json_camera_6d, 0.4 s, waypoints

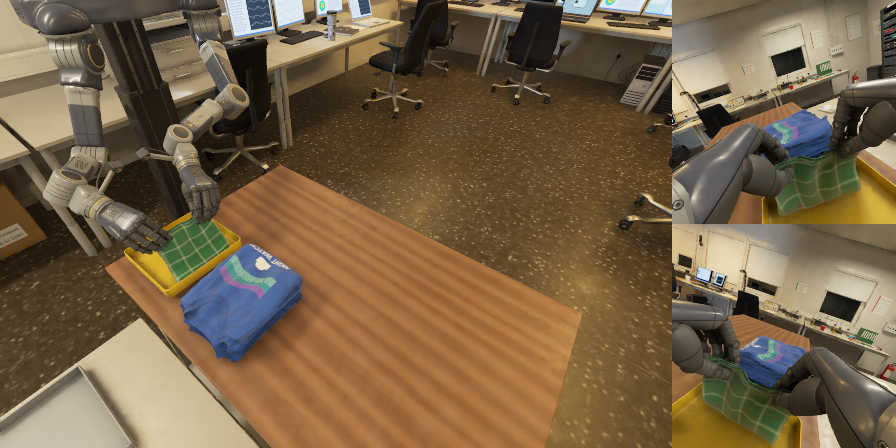R -423 36 812, 52 57 63, 72 10 -69, 0, tips 16 37 126, 23 51 126, 4 52 127, -13 47 122, -28 49 110. L -363 -15 867, 3 98 18, -72 -11 69, 0, tips 15 -40 123, 21 -55 125, 4 -54 125, -12 -50 122, -27 -52 109. Base. Camera 1514, 1 -73 -68
{"right": {"position": [-0.423, 0.036, 0.812], "rotation": [0.461, -0.812, 0.358, 0.717, 0.103, -0.689], "gripper": 0.000, "thumb": [0.016, 0.037, 0.126], "index": [0.023, 0.051, 0.126], "middle": [0.004, 0.052, 0.127], "ring": [-0.013, 0.047, 0.122], "little": [-0.028, 0.049, 0.110]}, "left": {"position": [-0.363, -0.015, 0.867], "rotation": [-0.693, 0.151, -0.705, -0.720, -0.107, 0.686], "gripper": 0.000, "thumb": [0.015, -0.040, 0.123], "index": [0.021, -0.055, 0.125], "middle": [0.004, -0.054, 0.125], "ring": [-0.012, -0.050, 0.122], "little": [-0.027, -0.052, 0.109]}, "base": [0.000, 0.000, 0.000]}

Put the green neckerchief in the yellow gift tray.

{"right": {"position": [-0.460, 0.042, 0.858], "rotation": [0.453, -0.813, 0.365, 0.708, 0.080, -0.702], "gripper": 0.000, "thumb": [0.017, 0.061, 0.117], "index": [0.020, 0.039, 0.121], "middle": [0.005, 0.044, 0.123], "ring": [-0.013, 0.048, 0.122], "little": [-0.028, 0.049, 0.110]}, "left": {"position": [-0.400, -0.009, 0.914], "rotation": [-0.700, 0.149, -0.698, -0.713, -0.083, 0.697], "gripper": 0.000, "thumb": [0.017, -0.055, 0.117], "index": [0.020, -0.047, 0.122], "middle": [0.004, -0.051, 0.124], "ring": [-0.012, -0.050, 0.121], "little": [-0.027, -0.052, 0.109]}, "base": [0.000, 0.000, 0.000]}
